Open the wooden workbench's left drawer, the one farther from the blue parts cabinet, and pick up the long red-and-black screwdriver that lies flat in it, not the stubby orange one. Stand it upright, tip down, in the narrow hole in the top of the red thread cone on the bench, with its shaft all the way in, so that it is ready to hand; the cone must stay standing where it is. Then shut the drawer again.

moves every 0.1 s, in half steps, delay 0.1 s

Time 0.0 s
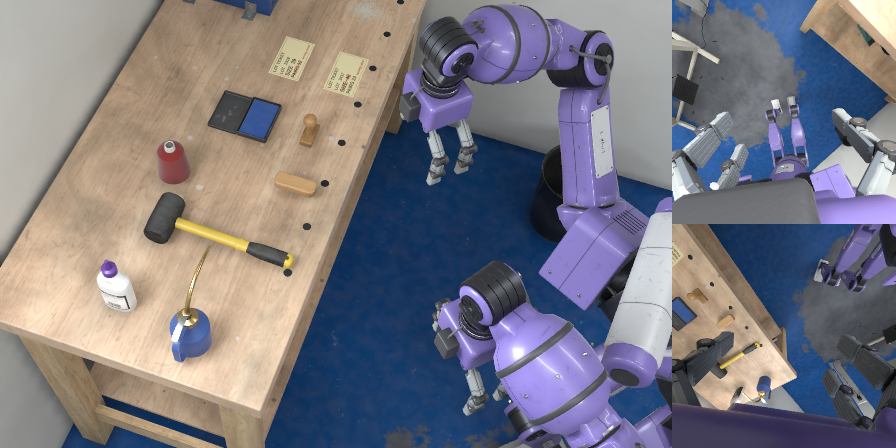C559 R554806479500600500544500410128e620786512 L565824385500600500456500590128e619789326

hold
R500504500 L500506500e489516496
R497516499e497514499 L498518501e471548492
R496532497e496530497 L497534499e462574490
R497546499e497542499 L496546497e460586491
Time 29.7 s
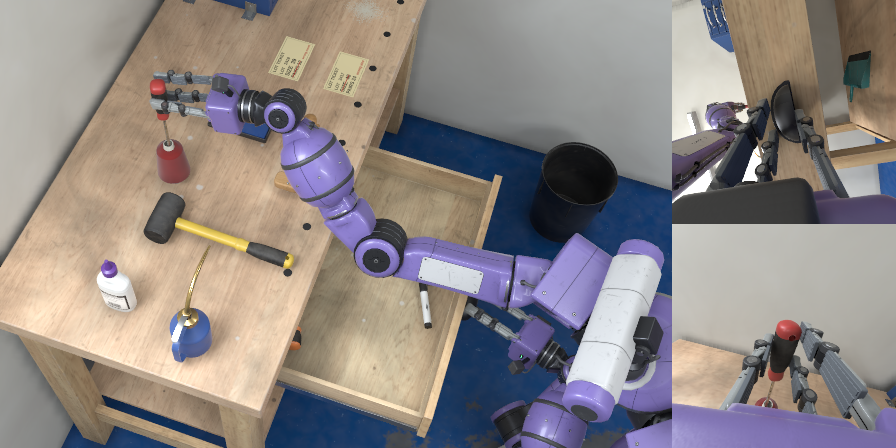C559 R433840530405517525525498597032e541884472 L600939467421499561500600501033e618954352

R500500500
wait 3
R498500501
R497500504499500498500
R495500507496500496500
R493498508493500495500
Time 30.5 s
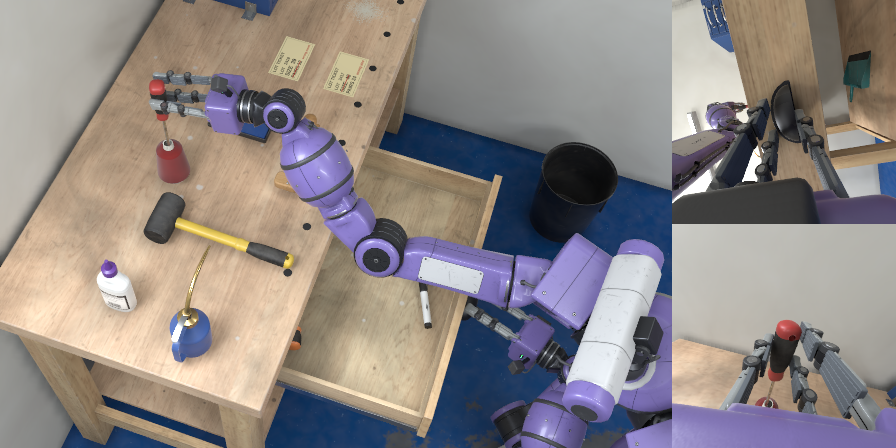C559 R433841530405517525525498597032e541883472 L600939467421499561500600501033e618954352

R493498508493500495500
R495500509496500496500
R494500510496500496500
R493500508494500496500
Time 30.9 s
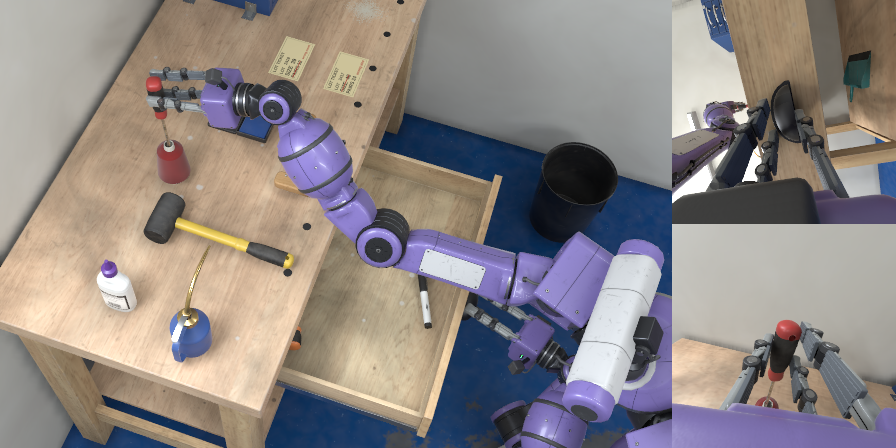C559 R431841532405523524525502597032e542877474 L600939467421499561500600501033e618954352

R493500508493500495500
R494502510495502494500
R495502509496500496500
R495504507494498496500
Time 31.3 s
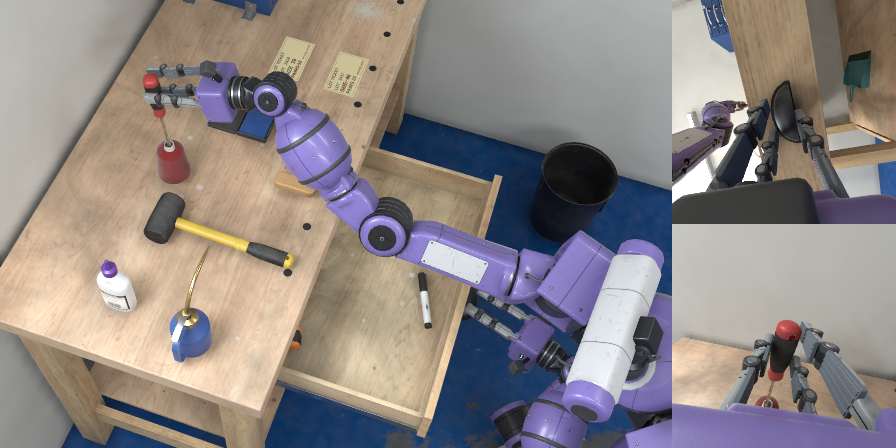C559 R429841534407528523525505597032e543870477 L600939467421499561500600501033e618954352

R495506507494498496500
R497508504496498497500
R503508501498496501500
R502510499
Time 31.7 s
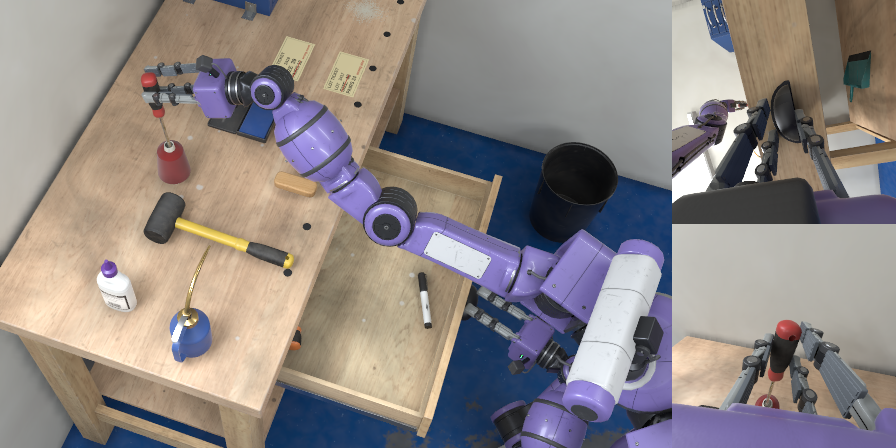C559 R428842535407531521524508597032e544866479 L600939467421499561500600501033e618954352

R500512500500496500500
R501512497500494500500
R502510499
R502510499501496502500
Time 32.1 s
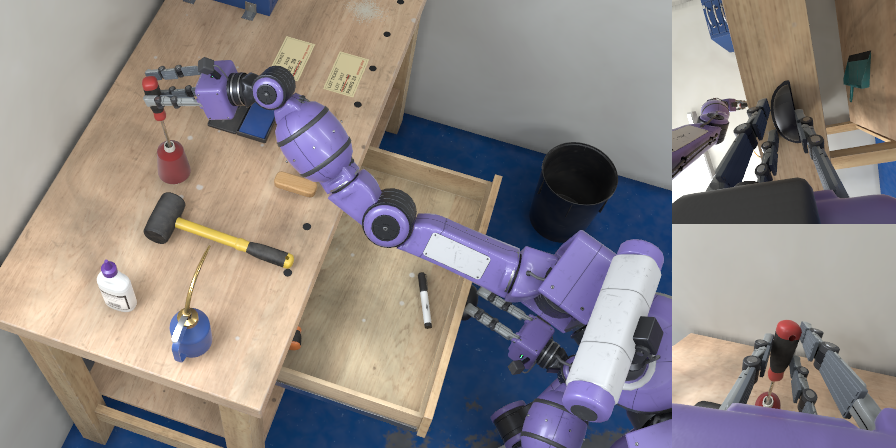C559 R429845535406531517520509597032e544868480 L600939467421499561500600501033e618954352

R502510499500494500500
R502510499498494501500
R502510499501496502500
R501510497501496502500
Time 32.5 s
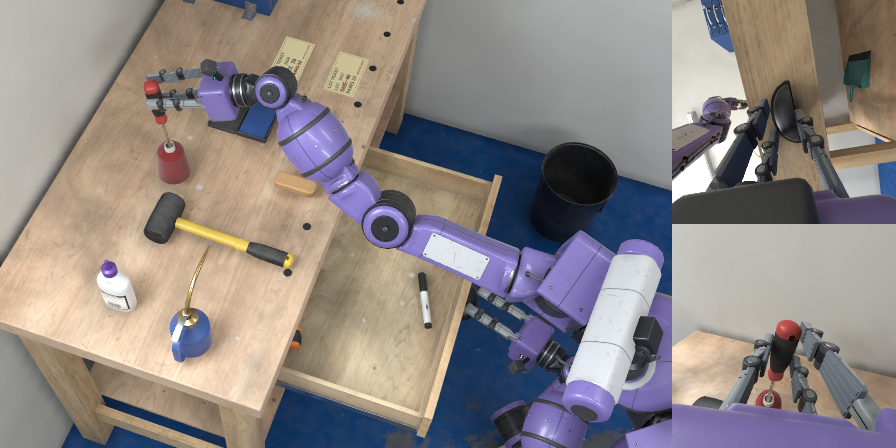C559 R429847535406530513517510598032e544870480 L600939467421499561500600501033e618954352

R500512500498494501500
R500510500
R502510499500496500500
R501512497500494500500
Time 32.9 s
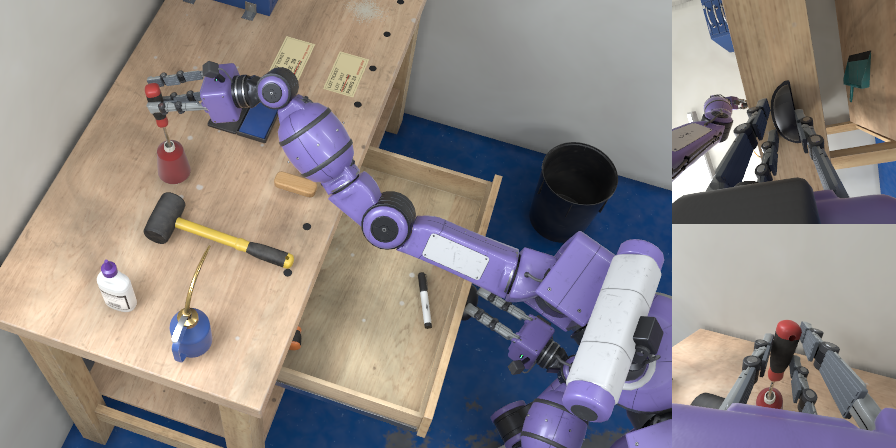C559 R429849535405530510513511599032e544872481 L600939467421499561500600501033e618954352

R502512499501494502500
R503510501501496502500
R502510499500496500500
R500510500500496500500
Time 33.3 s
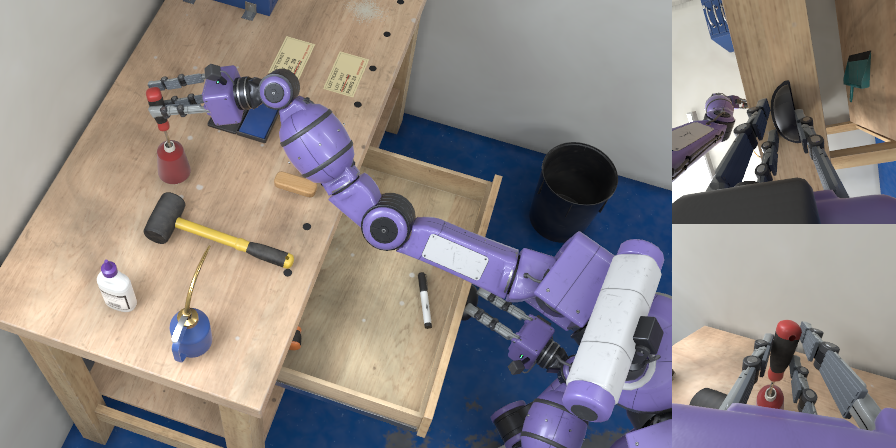C559 R430852534405529506509511599032e544874481 L600939467421499561500600501033e618954352

R500510500501496502500
R502512499499494503500
R501512497
R500510500501496502500
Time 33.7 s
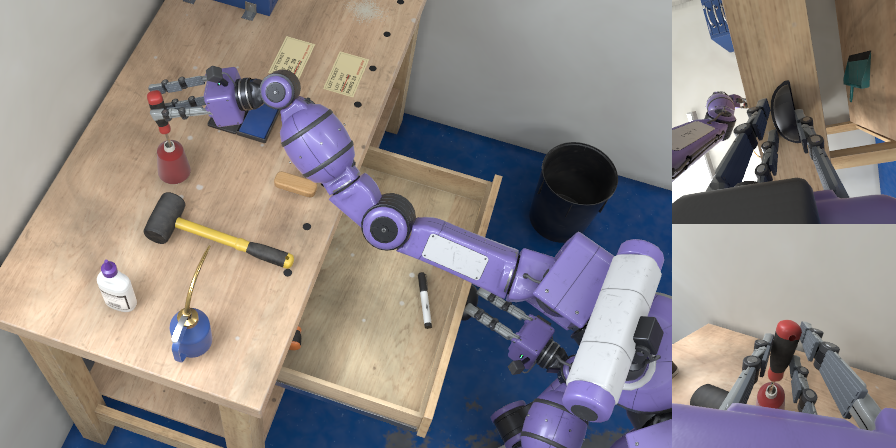C559 R430854534404529502505511599032e545875482 L600939467421499561500600501033e618954352

R499510498500494500500
R502512499500494500500
R502510499501496502500
R502510499501496502500
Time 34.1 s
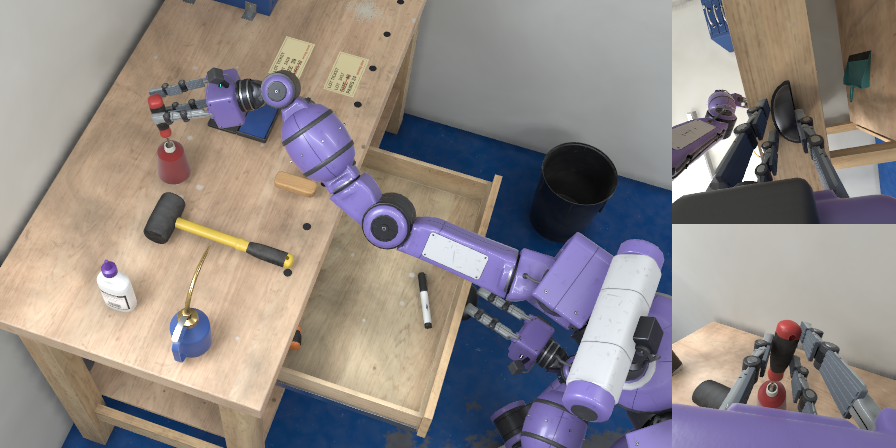C559 R430857534404529498502512599032e545876483 L600939467421499561500600501033e618954352

R502510499501496502500
R500512500500496500500
R500512500500494500500
R502510499499494503500
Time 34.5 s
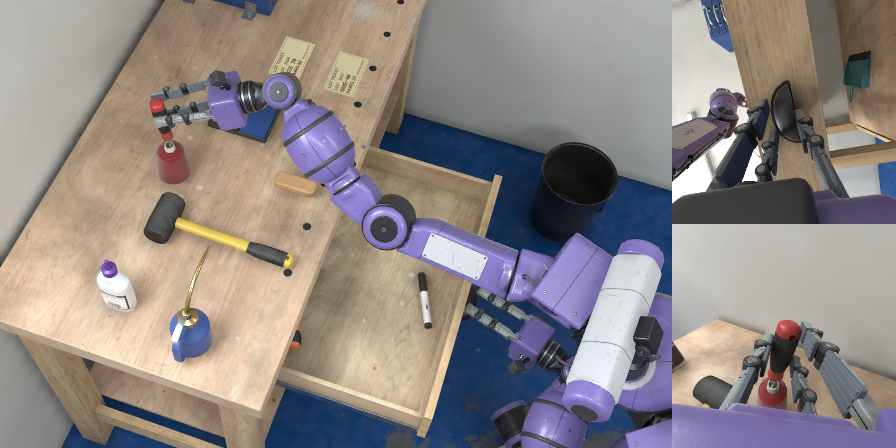C559 R431859533404528495499512599032e545878484 L600939467421499561500600501033e618954352

R502510499499496503500
R499510498500496500500
R500510500500496500500
R502510499501494502500
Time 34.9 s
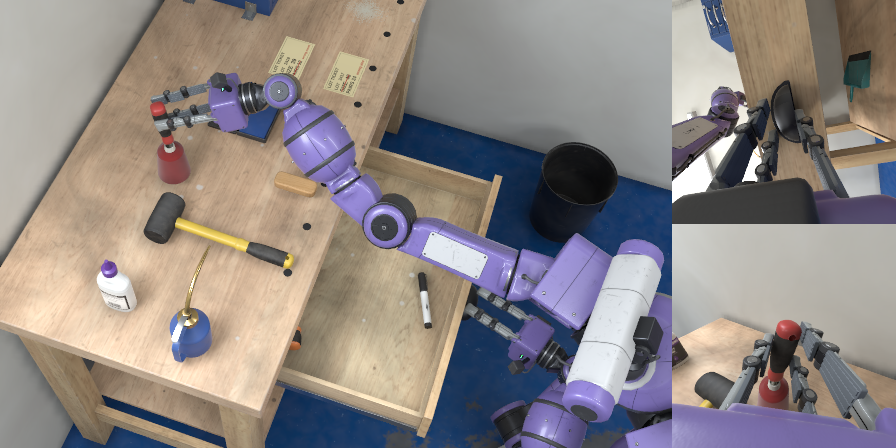C559 R431861533404527491495513599032e546878485 L600939467421499561500600501033e619954352

R502510499
R499512498500496500500
R497502499500500500500
R496500497501500497500
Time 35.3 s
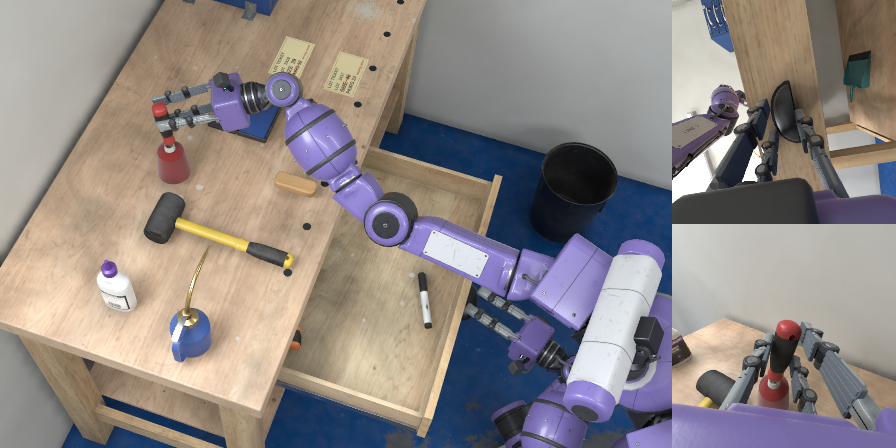C559 R432862534404526489492513599032e546879486 L600939467421499561500600501033e618954352

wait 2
R500502500500500500500
hold
R500502500500500500534
R499502498
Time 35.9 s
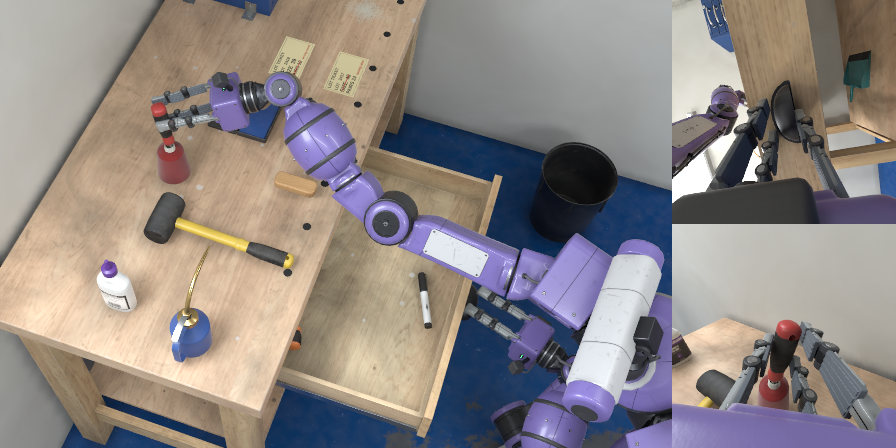C559 R431862533404526489492513599032e546878486 L600939467421499561500600501033e618954352

hold
hold
hold
hold
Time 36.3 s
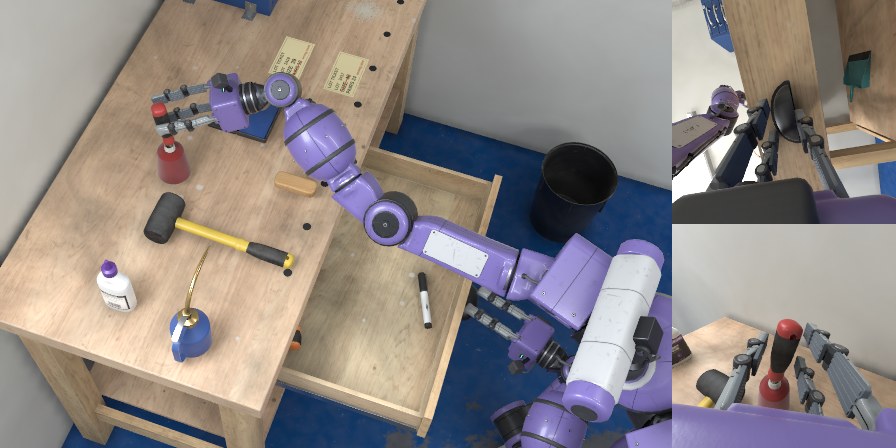C559 R431862533404526488492513599057e546878486 L600939467421499561500600501033e619954352

hold
hold
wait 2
R510498502500500500540
R521496503500500500540 L496500502
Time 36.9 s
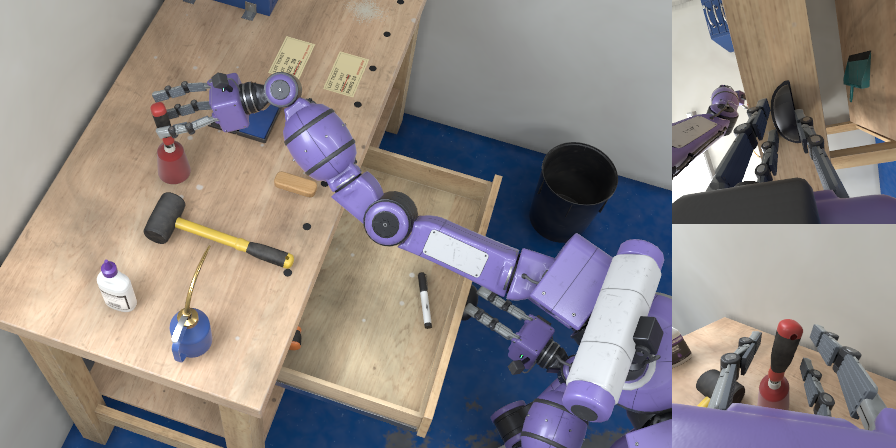C559 R431862533404526489492513599066e546878486 L600939467421499561500600501033e619954352

R538492504500500500540 L487500504
R553490507499500498540 L470500511
R565486510499500498540 L441500520
R574482510500498500536 L418500529e464472509
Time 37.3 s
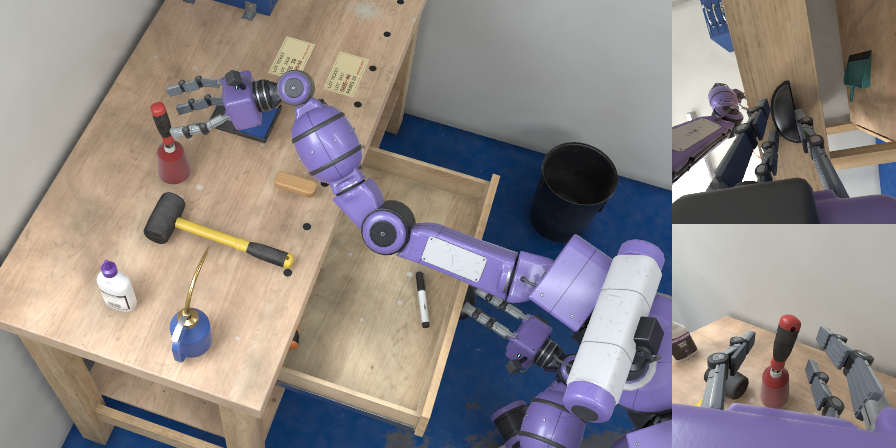C559 R438861534404526489492513599083e545884483 L599939467421499561500600501033e618953352

R577480511 L405500533e460466513
R575480512 L401500535e463468516
R558484509 L401500535e465470519
R536490505 L404500536e468470525
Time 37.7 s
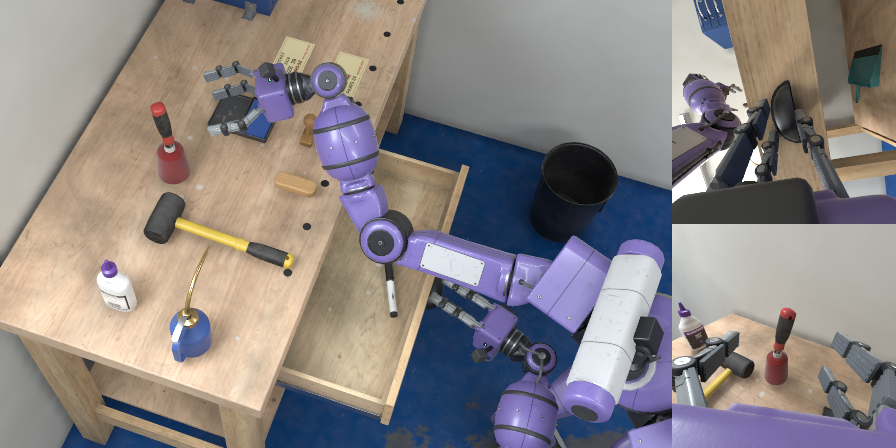C559 R456856536404526489492513599126e545889482 L578939474421499561500600501033e610947354

R515496504 L404500536e471472528
L404500536e473472531
L404500536e475472535
L405500538e477472538
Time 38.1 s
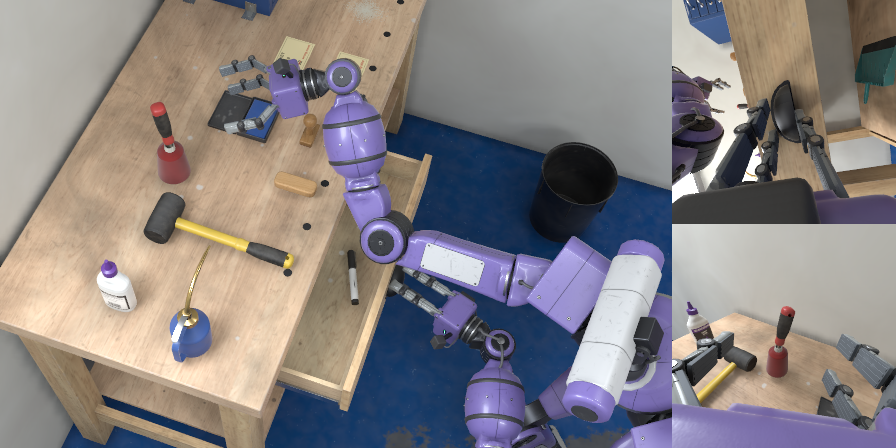C559 R461854537404527488492513599128e545890482 L557939481421499561500600501033e603940360

L405500538e477472545
L408500539e479472548
R499502503 L408500539e484470553
L411500537e488472557
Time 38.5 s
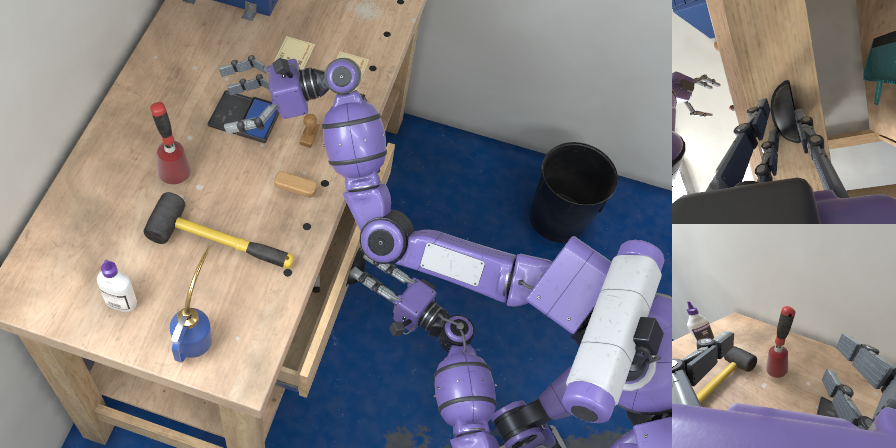C559 R461854537404527488491513599128e545890482 L535939489421499561500600501033e598934368

L423502534501500497500e492474557
L439502530e496478551
L460502522
L478502518
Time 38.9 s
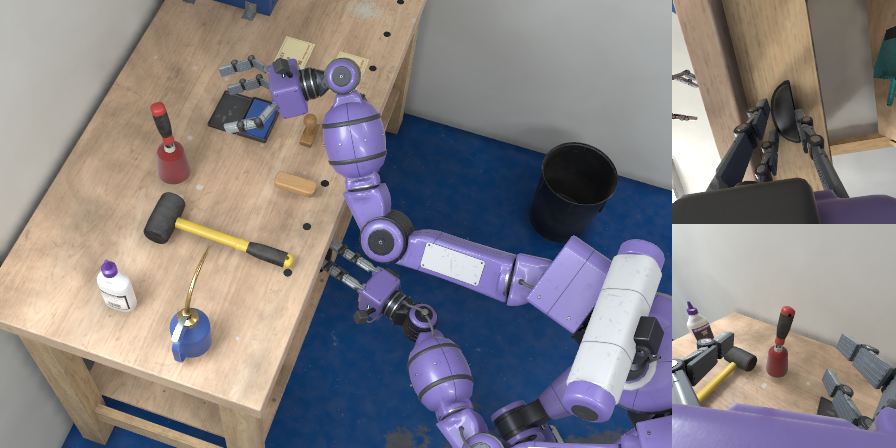C559 R461854537404527488491513599128e545889482 L517939495421499561500600501033e596928380

L487502513
L488502512
L496502511
L498502510
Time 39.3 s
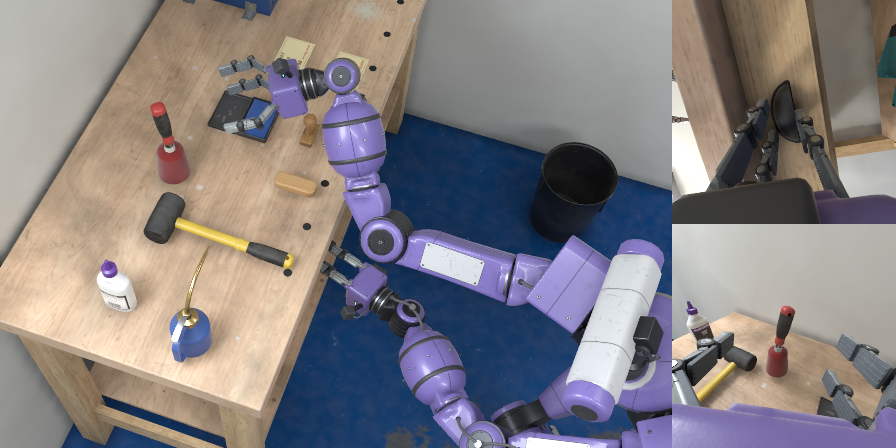C559 R461855537404527488491513599128e545889482 L511939497420500561500600501033e596926384

hold
L498502510502500499525
hold
hold
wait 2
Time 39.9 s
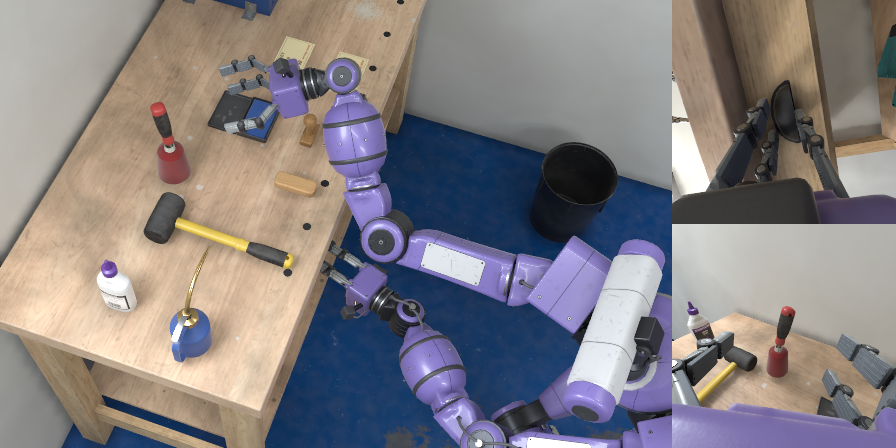C559 R461854537404527488491513599128e545889482 L511939497420499560500600501035e596926385

hold
L501500502
L508500498
L520500495
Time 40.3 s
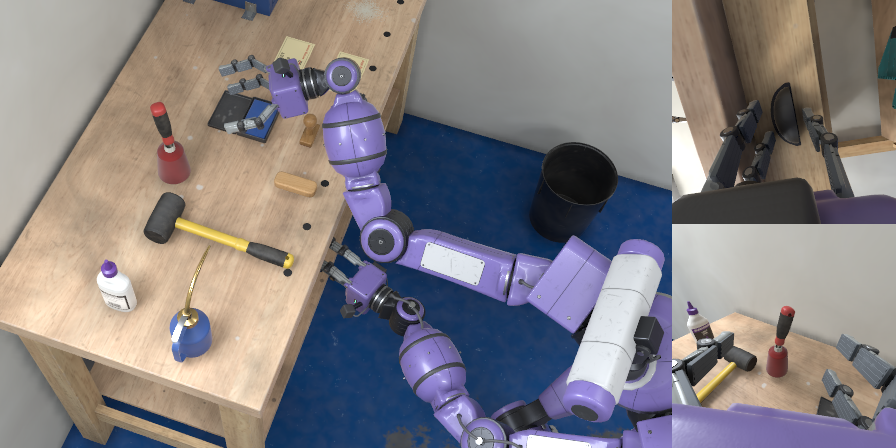C559 R461854537404527488491513599128e545889482 L511939498420499560500600502057e597926386

L539502488
L555500480
L566500476e500518451
L573500475
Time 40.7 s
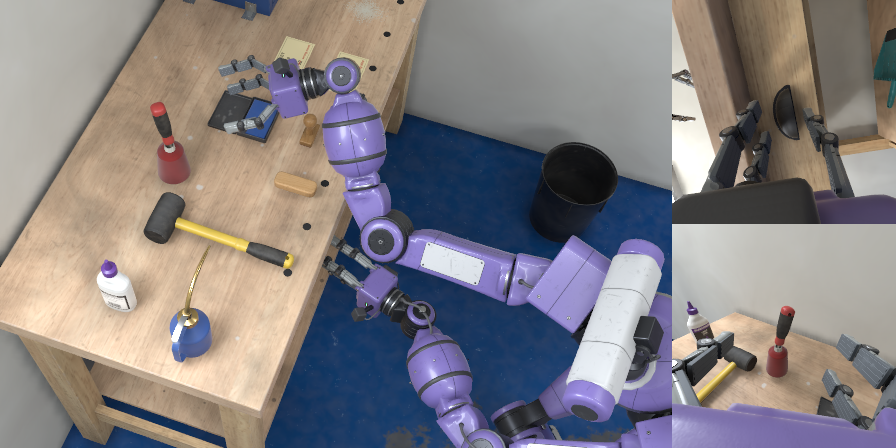C559 R461855537404527488491513599128e545889482 L519939495420500560501600501058e597929379

L569500477
L561500479500500500540
L544500485500500500540
L527500491500500500540
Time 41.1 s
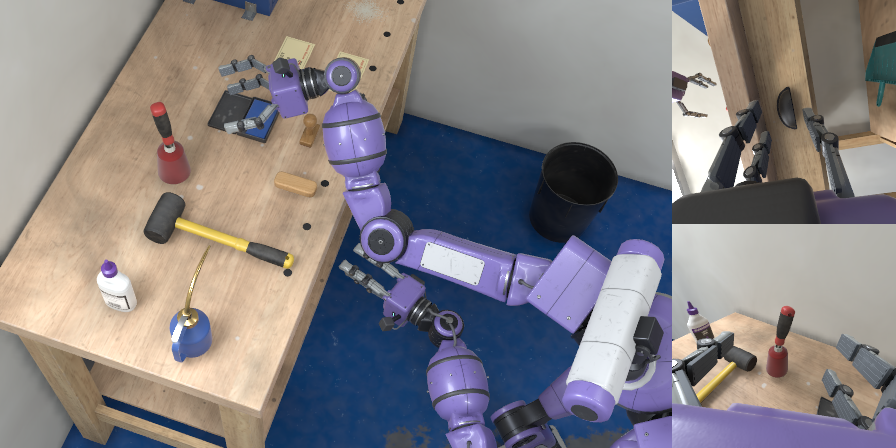C559 R461855537404527488491513599128e545889482 L532939490420500560501600501058e598934370

L512502496500500500540
L504500498500500500540
L500500500500500500540
L500500500500500500540
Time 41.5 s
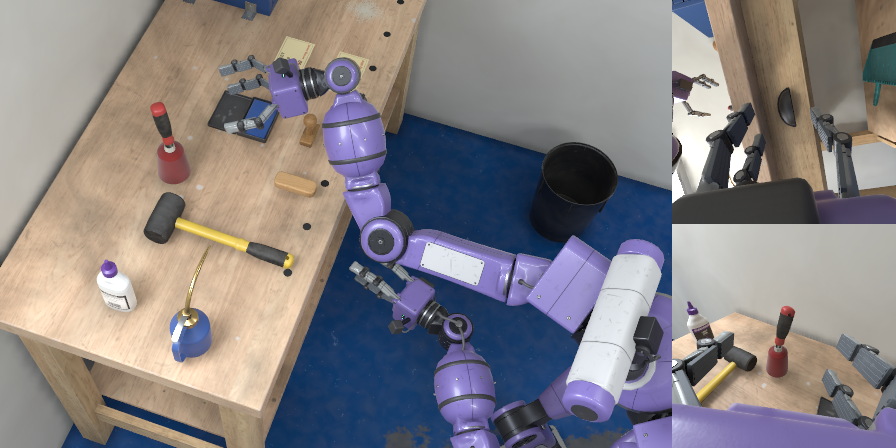C559 R461855537404527488491513599128e545889482 L537939489420500561501600501087e599935368

hold
hold
hold
hold
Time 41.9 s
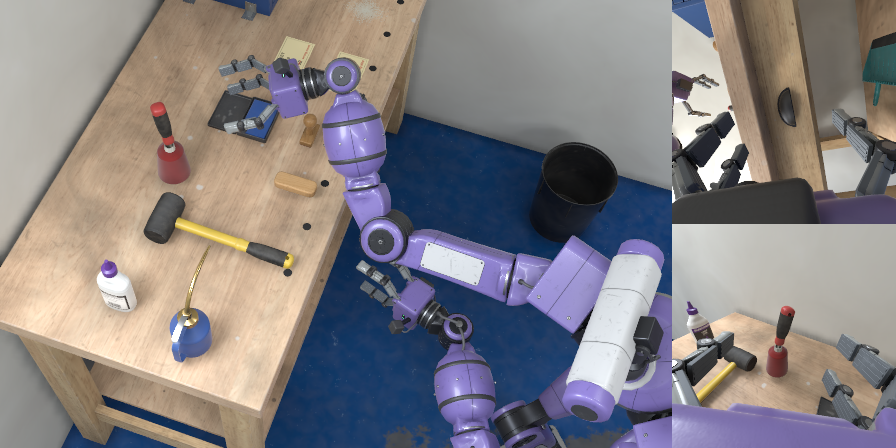C559 R461855537404527488491513599128e545889482 L537939489420500561501600501127e599935368

hold
hold
hold
hold
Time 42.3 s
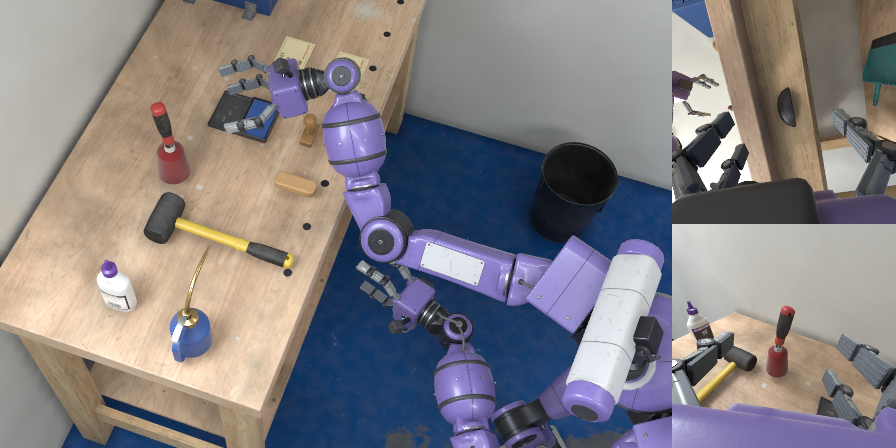C559 R461855537404527488491513599128e545889482 L537939489420500561501600501127e599935368

hold
hold
hold
hold
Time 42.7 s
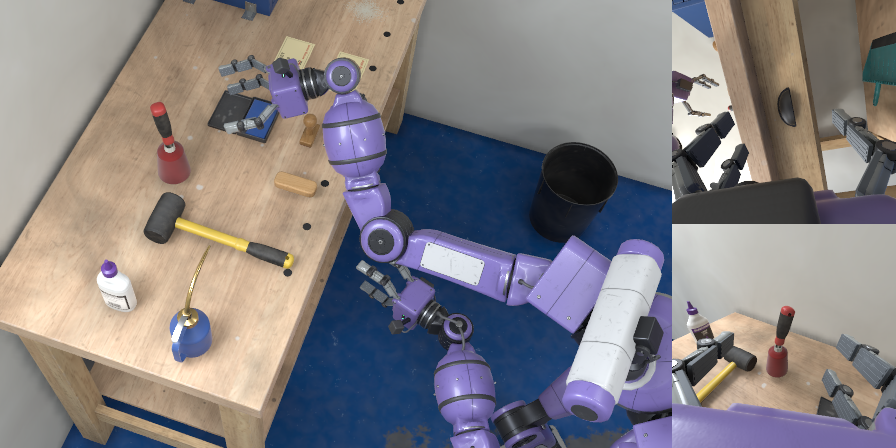C559 R461855537404527488491513599128e545889482 L537939489420500561501600501127e599935368

done
